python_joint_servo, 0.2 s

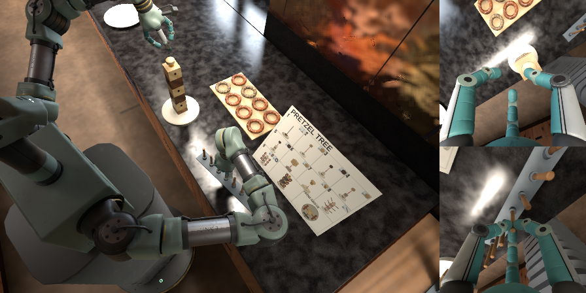R joints 83 47 -87 115 -131 109 37, 446 -214 997, 0 0 -100, -100 6 0, 5, tips 0 -10 146, 9 5 146, -10 5 146. L joints 124 38 -104 78 -101 105 -104, 584 236 1278, 23 -15 -96, -36 -93 6, 45, tips 0 31 147, 26 -15 146, -26 -15 147. Torso joints 446. Base. Camera 130 -457 1888, 37 33 -87, 68 -74 1
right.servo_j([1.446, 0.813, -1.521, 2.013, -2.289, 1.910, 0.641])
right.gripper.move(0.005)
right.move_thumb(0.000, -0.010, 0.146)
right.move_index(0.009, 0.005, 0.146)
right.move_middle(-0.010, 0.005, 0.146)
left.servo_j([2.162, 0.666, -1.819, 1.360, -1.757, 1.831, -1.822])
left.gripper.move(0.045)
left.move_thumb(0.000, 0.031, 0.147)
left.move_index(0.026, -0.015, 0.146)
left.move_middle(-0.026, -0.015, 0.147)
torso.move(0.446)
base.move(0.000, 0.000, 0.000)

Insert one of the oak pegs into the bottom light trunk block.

right.servo_j([1.467, 0.814, -1.516, 2.017, -2.276, 1.927, 0.635])
right.gripper.move(0.000)
right.move_thumb(0.000, -0.004, 0.143)
right.move_index(0.000, 0.000, 0.141)
right.move_middle(-0.002, 0.001, 0.141)
